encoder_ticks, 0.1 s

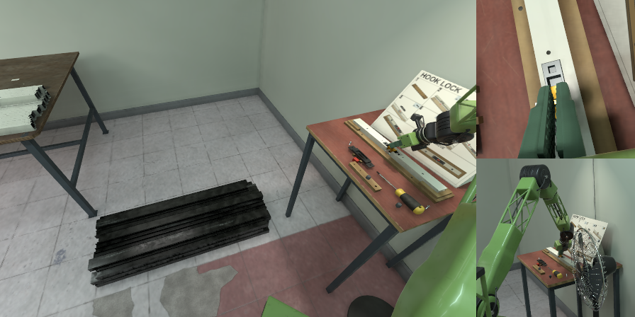R joints 11 43 105 70 30 63, 934 -48 891, 40 40 -82, 70 -71 0, 5. Torso joints 595. Camera 13 231 1519, 63 31 -71, 44 -90 0
2168,2533,3238,2843,2387,2770,5,595

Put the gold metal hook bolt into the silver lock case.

2168,2536,3240,2851,2386,2761,0,595
